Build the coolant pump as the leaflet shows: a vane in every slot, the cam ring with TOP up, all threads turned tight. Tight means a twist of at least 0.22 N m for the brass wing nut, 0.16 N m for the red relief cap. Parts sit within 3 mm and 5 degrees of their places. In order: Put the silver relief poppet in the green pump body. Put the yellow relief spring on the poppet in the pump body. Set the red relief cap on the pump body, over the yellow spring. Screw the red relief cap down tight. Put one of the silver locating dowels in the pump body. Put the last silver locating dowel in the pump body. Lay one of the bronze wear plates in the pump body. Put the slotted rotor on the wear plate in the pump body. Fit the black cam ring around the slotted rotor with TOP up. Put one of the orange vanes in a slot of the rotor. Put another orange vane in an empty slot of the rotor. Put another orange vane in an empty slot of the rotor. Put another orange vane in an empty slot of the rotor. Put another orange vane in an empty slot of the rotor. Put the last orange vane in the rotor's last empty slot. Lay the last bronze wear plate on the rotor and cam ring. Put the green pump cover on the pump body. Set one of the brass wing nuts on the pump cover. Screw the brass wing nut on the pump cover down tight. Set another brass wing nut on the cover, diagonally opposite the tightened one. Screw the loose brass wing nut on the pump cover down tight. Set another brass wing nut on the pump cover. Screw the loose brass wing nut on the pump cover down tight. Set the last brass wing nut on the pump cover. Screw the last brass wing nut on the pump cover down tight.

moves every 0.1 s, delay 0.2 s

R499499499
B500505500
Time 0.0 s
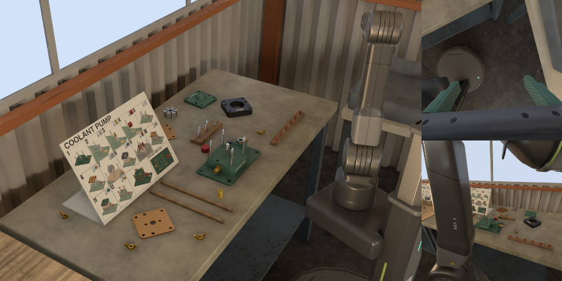C533 R667733714500600500576500565110e635646632

B498518500
R498499498 B497534500
B496546500
B496549500
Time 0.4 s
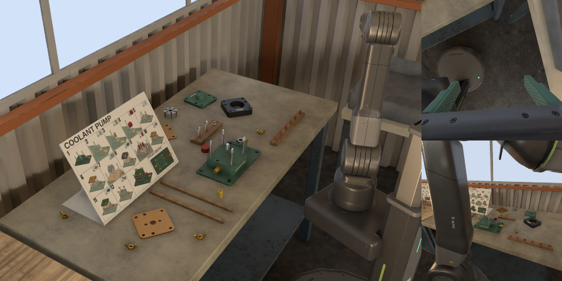C533 R664733712500600499576501565110e633646630

B496543500
B498529500
hold
hold
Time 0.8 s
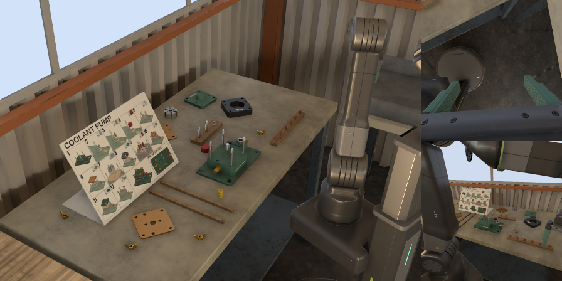C533 R650732697500600500576500565110e619646616

hold
hold
hold
hold
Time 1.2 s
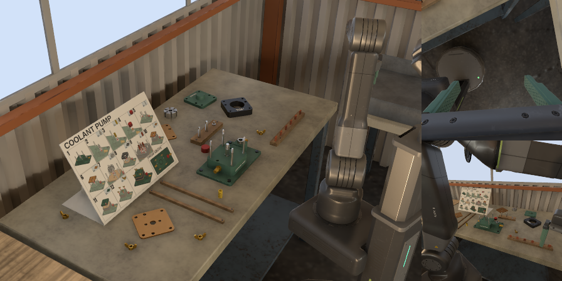C533 R650733697500600500576500565110e617646614

hold
R497499499
R486499501500501500500
R472498503500503500460
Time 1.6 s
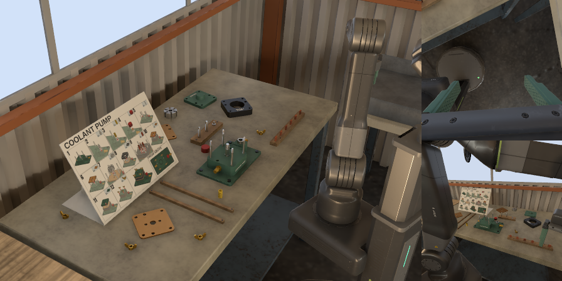C533 R649733697500600500576500565110e617646614

R457499505500504500460
R448500506500504500460
R445502507500504500500
R445504507500505500460
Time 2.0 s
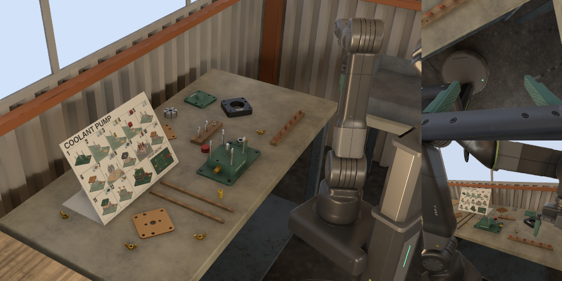C533 R636732698500600500579500562110e615646613

R445505507500505501460
R445506507500505501460
R445507507501505501479
R445507507501505501500
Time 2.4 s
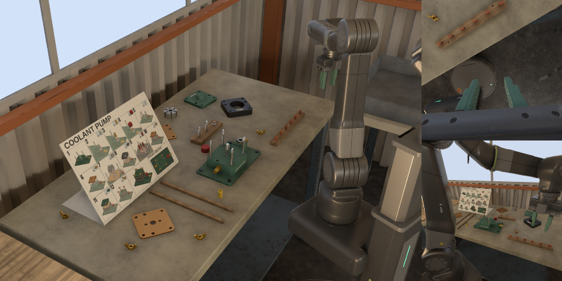C533 R612734701500600499583500556032e610646613

R445507507500504501500
R445509508500504500500
R445510508500505500500
R446510507500505501500
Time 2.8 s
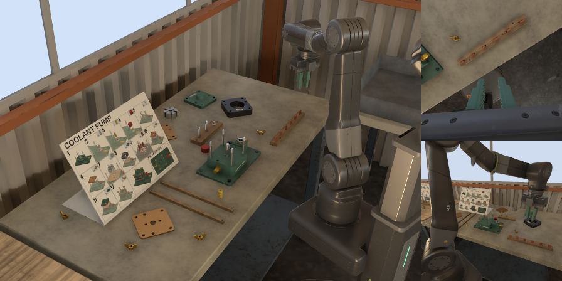C533 R589737705500600500586500550022e603648618

R447511507500505501500
R447512507501505501500
R447513507501505501500
R447513506500505501500
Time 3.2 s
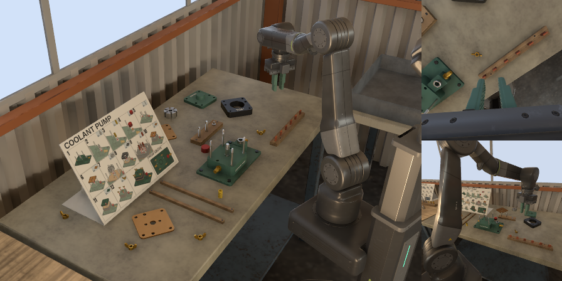C533 R566742708501600499590500544022e594651625

R448515507500504501500
R449517507500504500500
R450519506500505500500
R450521506501505501500
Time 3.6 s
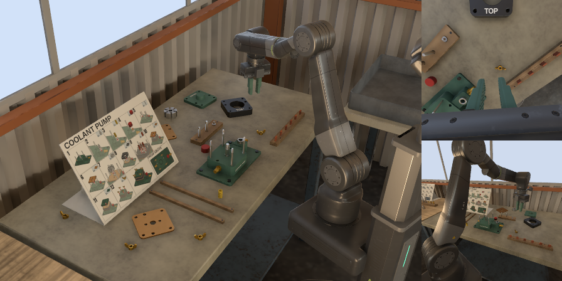C533 R543749711500600500593500538022e583657632

R451524506501505501500
R454527506500505501500
R458532506500504501500
R464535505500504501500
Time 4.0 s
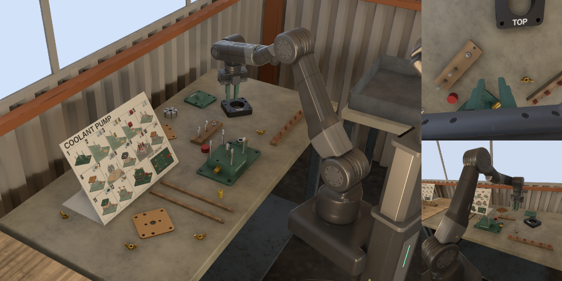C533 R521758714501600500595499530022e569666639

R474531503500504500500
R484523502501503500500
R493512500501501501500
R498504499
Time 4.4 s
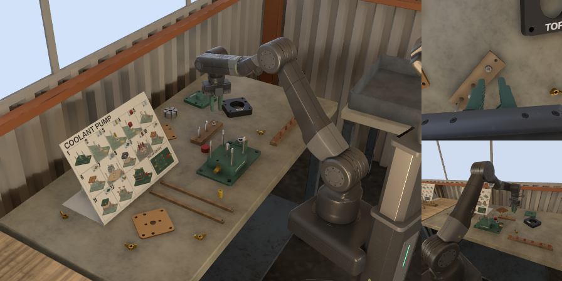C533 R507772716501600499597499524022e557677645

hold
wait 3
R502498499
hold
hold
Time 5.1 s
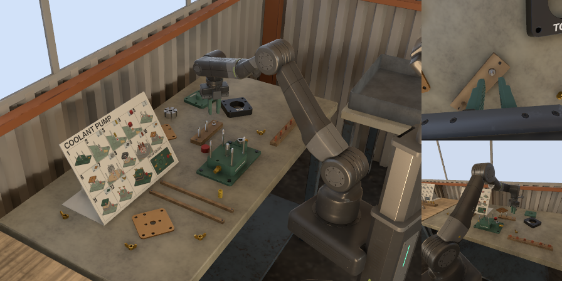C533 R506775716500600500597500524022e555679646

hold
R501507499
R500515499
R500520499
